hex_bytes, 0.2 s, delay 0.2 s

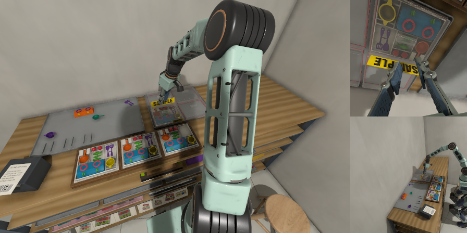R -67 491 635, -27 95 19, -59 0 -81, 32. Base. Camera 603, 0 70 71, 100 0 0

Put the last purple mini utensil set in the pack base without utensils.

5508AE8FA8027F381AC53800800800
